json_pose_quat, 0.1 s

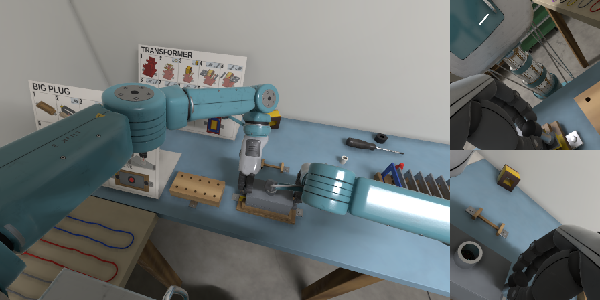R 437 -96 100, 0 0 -100, 98 -19 1, 17, tips 15 30 124, 24 62 126, 6 62 125. L 439 47 100, -1 -1 -100, 99 15 -1, 17, tips 15 -31 124, 24 -63 126, 7 -63 125. Base. Head 15 48. Camera 121 20 577, 65 17 -74, 26 -97 0
{"right": {"position": [0.437, -0.096, 0.100], "rotation": [0.002, 0.771, 0.637, 0.001], "gripper": 0.017, "thumb": [0.015, 0.030, 0.124], "index": [0.024, 0.062, 0.126], "middle": [0.006, 0.062, 0.125]}, "left": {"position": [0.439, 0.047, 0.100], "rotation": [0.000, -0.651, -0.759, 0.005], "gripper": 0.017, "thumb": [0.015, -0.031, 0.124], "index": [0.024, -0.063, 0.126], "middle": [0.007, -0.063, 0.125]}, "base": [0.000, 0.000, 0.000], "head": [0.263, 0.838]}

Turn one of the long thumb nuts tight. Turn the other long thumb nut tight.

{"right": {"rotation": [0.002, 0.731, 0.683, 0.002], "gripper": 0.018, "index": [0.024, 0.063, 0.126], "middle": [0.006, 0.063, 0.125]}, "left": {"position": [0.440, 0.049, 0.100], "rotation": [0.000, -0.604, -0.797, 0.005], "gripper": 0.019, "thumb": [0.015, -0.030, 0.124], "index": [0.024, -0.064, 0.126], "middle": [0.007, -0.064, 0.125]}}
